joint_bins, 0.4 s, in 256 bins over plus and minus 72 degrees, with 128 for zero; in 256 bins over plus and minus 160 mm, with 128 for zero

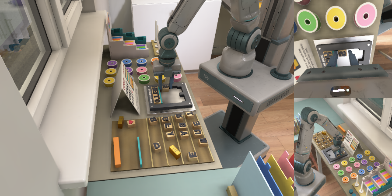R joints -9 20 -24 132 16 30 -91, 412 -76 34, 0 0 -100, -90 44 0, 34. Torso joints 453. Base. Camera 883 545 633, -39 -65 -65, -85 53 -2

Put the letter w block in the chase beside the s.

127 127 127 128 127 130 129 72 128 128 128 128
